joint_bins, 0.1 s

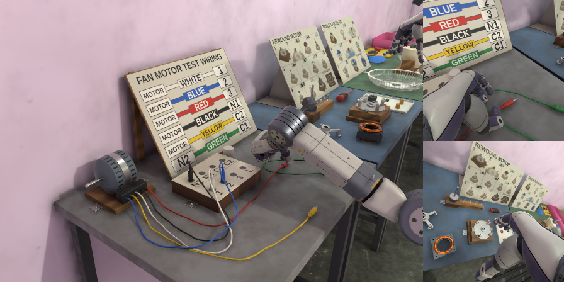R joints 101 15 -86 104 -116 93 -92, 520 43 1073, 0 0 -100, 100 0 0, 96, tips 15 -12 123, 21 106 124, 4 106 125, -13 107 122, -28 104 102. L joints -6 25 46 103 56 -82 2, 426 505 836, 20 -46 -87, -92 -40 0, 13, tips 17 -27 106, 18 -67 108, 6 -44 74, -10 -40 66, -21 -39 60. Torso joints 680. Camera -381 954 1326, 86 -27 -43, -30 -95 0

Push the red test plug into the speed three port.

128 128 128 128 128 128 128 255 128 128 128 128 128 128 128 128 128 128 128 128 128 128 128 127 123 126 132 122 131 133 36 128 128 128 128 128 128 128 128 128 128 128 128 128 128 128 128
